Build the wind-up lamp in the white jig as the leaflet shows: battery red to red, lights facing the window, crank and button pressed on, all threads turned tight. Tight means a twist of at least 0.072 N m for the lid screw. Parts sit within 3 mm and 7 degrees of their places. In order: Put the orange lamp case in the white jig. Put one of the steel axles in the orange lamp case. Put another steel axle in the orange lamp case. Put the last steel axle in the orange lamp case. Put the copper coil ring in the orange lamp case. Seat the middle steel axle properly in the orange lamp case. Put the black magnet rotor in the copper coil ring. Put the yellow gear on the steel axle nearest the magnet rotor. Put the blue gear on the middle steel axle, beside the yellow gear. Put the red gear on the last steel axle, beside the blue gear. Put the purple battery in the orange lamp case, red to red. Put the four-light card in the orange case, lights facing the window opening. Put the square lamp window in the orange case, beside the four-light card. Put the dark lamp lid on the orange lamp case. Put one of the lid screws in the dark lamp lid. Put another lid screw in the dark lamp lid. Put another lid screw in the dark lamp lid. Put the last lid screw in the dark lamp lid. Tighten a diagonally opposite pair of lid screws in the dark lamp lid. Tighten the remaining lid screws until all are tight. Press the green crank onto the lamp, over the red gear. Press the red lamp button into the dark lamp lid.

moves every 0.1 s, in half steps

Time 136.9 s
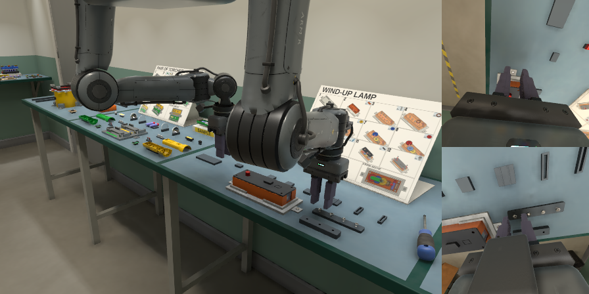C520 R564603431500600500569500428026e513532358 L500590487500600500571500570023e422532448

L438496566
L442498561
L451502552
L466504534
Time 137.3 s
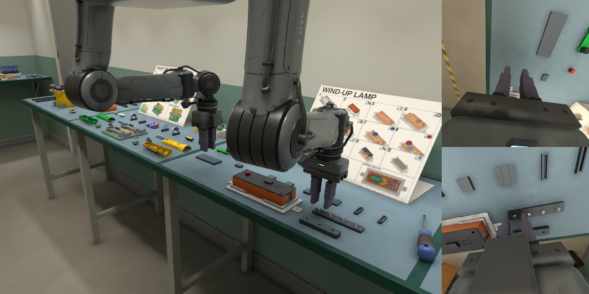C520 R564603431500600500569500428026e513532358 L488590500500600500571500570023e422531441

L481504519
L493502508
hold
hold
hold
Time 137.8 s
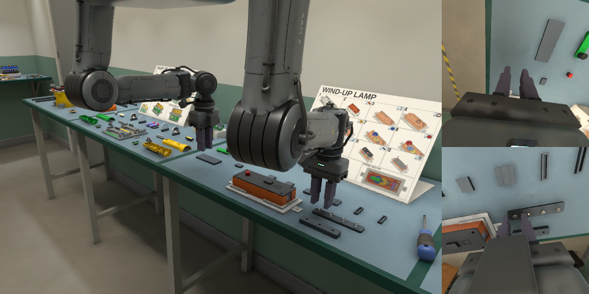C520 R564603431500600500569500428026e513532358 L487591501500600500571500570023e422531441

R501512502
R501522502
R500522500
R500518500
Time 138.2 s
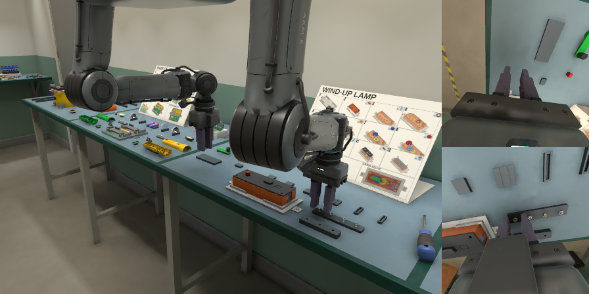C520 R564607431500600500569500428026e514532358 L487591501500600500571500570023e422531441

hold
R501502502
R500500500501500502474
hold
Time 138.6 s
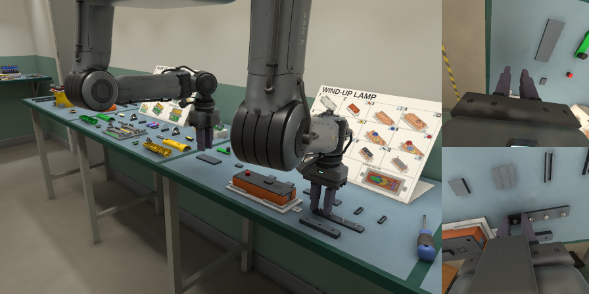C520 R564608431500600500569500428026e514532359 L487591501500600500571500570023e422531441

R498500501
hold
hold
hold
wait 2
